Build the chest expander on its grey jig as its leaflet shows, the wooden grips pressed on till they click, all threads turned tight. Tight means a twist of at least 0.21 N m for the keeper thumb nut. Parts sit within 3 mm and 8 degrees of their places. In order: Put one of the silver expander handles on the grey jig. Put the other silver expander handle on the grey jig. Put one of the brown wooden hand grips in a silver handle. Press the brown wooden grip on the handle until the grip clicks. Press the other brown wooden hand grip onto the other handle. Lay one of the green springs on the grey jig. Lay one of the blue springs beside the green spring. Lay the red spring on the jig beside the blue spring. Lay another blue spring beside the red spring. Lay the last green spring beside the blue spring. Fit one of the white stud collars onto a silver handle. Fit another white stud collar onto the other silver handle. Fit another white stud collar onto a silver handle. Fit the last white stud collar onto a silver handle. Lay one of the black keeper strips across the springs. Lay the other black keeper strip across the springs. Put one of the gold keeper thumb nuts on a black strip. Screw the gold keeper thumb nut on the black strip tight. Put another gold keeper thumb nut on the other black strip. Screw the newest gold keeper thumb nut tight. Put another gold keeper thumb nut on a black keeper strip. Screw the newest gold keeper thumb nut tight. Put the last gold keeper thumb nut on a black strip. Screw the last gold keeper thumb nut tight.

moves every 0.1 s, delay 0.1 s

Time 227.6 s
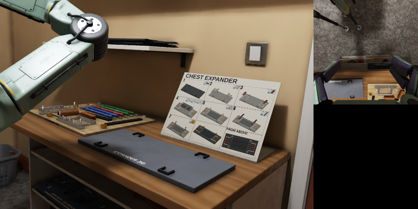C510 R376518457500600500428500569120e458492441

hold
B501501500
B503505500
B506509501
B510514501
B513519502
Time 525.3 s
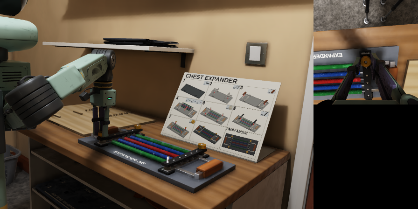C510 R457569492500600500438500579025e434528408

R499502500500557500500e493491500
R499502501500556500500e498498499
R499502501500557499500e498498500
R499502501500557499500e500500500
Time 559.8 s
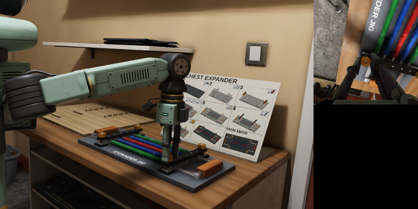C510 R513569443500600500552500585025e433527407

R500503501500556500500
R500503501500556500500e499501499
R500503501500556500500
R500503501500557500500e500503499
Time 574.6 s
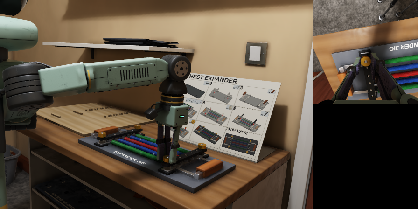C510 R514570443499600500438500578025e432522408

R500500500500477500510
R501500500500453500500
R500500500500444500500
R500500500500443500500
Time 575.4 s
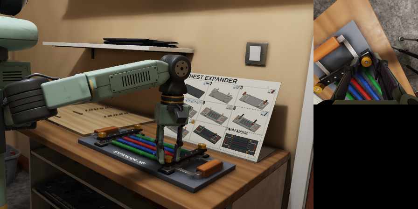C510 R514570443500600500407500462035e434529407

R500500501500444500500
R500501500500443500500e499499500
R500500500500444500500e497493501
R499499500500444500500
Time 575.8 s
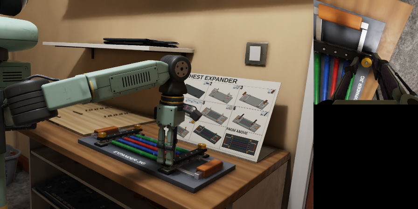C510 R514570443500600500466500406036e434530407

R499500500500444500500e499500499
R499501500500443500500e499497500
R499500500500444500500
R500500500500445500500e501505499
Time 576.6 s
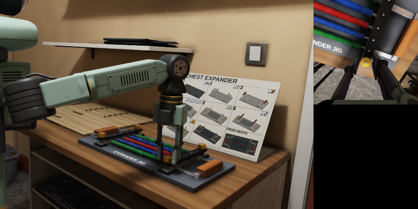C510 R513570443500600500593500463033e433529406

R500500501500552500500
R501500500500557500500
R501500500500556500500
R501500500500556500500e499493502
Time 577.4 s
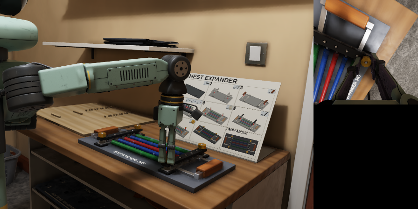C510 R514570443500600500461500408025e432523408

R501500500500555500500e499498501
R501500500499556500500e501501500
R501500501499555500500
R501500501500556500500e500501500
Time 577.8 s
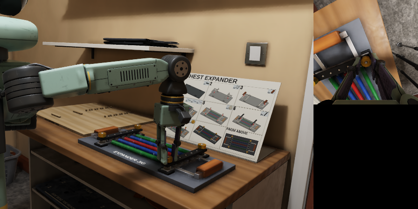C510 R514570443500600500406499466025e432523408

R501500500500557499500e501504499
R501500500500556499500
R501500501500556499500e499496501
R501499501500552500500e501501500
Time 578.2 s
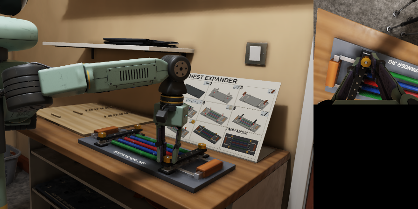C510 R513570443500600500412500548026e431523408

R502499501500532500500
R501500500500512499500
R500500500500503499500
hold
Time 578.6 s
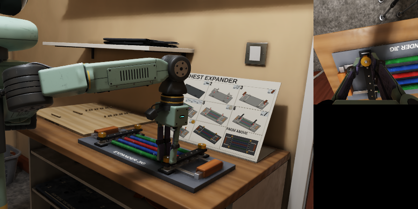C510 R514570443500600500437500578026e432523408

R500500500500500500510
hold
hold
hold
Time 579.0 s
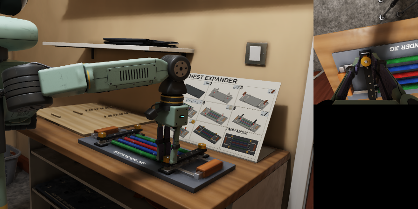C510 R514570443500600500437500578033e431523408

hold
R500499500
R500497500500500500540
R497488497500500500540e498498500
R493478493500500500540e496498499
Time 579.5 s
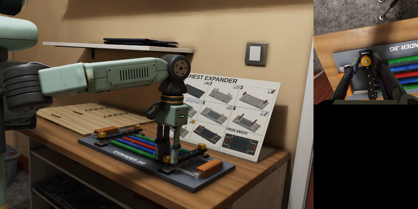C510 R514569443500600500437500578036e431522408

R487472487500500500540e491500496
R482471482500500500540e487501493
R479471478500500500540e487506491
R480473479500500501540e491510492
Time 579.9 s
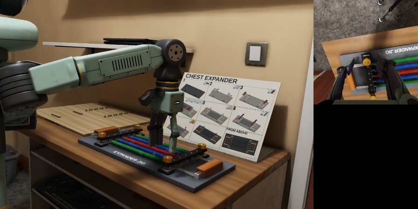C510 R509558438500600500437500578064e427522406

R486478484500500501540e498512495
R491482490500500501539e502509498
R496490496e502503500
R499498499e501501500
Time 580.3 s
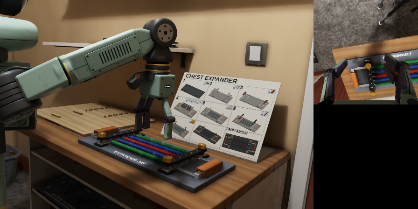C510 R502548430500600500437500578099e425526403

hold
hold
hold
hold
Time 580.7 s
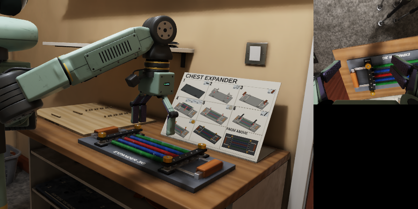C510 R502547430500600500437500578120e426527403

hold
hold
hold
hold
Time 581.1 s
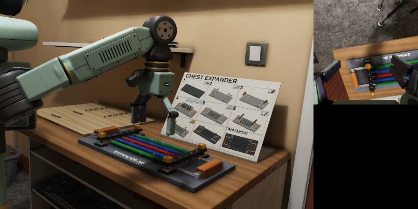C510 R502547430499600500437500578120e426527404

hold
hold
hold
hold
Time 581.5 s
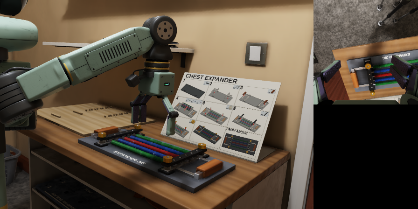C510 R502547430499600500437500578120e426527404

done
